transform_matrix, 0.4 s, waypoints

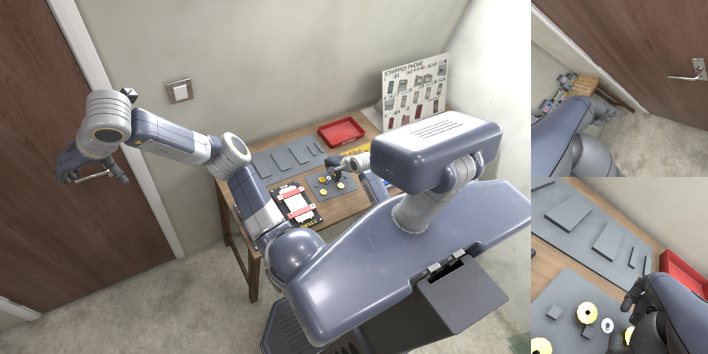R 479 -243 887, 0 0 -100, 100 -8 0, 16, tips 17 25 107, 17 68 108, 6 44 74, -10 40 66, -21 39 60. L 423 528 1367, 0 0 -100, -59 -80 0, 96, tips 15 12 123, 21 -106 124, 4 -106 125, -13 -107 122, -28 -104 102. Base. Camera -95 392 1919, 53 -29 -80, -44 -90 4
right matrix: 0.081 0.997 0.003 0.479 0.997 -0.081 0.005 -0.243 0.005 0.002 -1.000 0.887; gripper: 0.016; thumb: 0.017 0.025 0.107; index: 0.017 0.068 0.108; middle: 0.006 0.044 0.074; ring: -0.010 0.040 0.066; little: -0.021 0.039 0.060
left matrix: 0.805 -0.593 -0.001 0.423 -0.593 -0.805 -0.002 0.528 0.001 0.002 -1.000 1.367; gripper: 0.096; thumb: 0.015 0.012 0.123; index: 0.021 -0.106 0.124; middle: 0.004 -0.106 0.125; ring: -0.013 -0.107 0.122; little: -0.028 -0.104 0.102
base: 0.000 0.000 0.000

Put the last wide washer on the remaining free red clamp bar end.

right matrix: 0.080 0.997 -0.007 0.479 0.997 -0.080 -0.005 -0.241 -0.005 -0.007 -1.000 0.860; index: 0.017 0.069 0.108; little: -0.021 0.039 0.059
